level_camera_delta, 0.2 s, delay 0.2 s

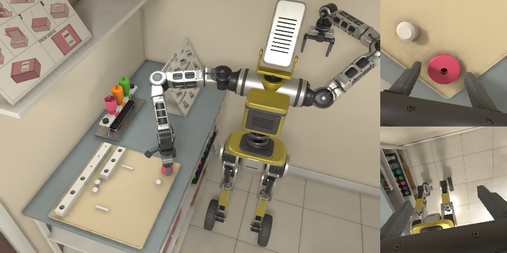R 637 834 1403, 0 100 0, 95 0 -30, 110. L -88 1209 960, 0 100 0, -21 0 98, 74. Base. Camera 1250, 1 70 72, 100 -2 0

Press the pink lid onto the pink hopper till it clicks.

R500500500 L500514500500500500501
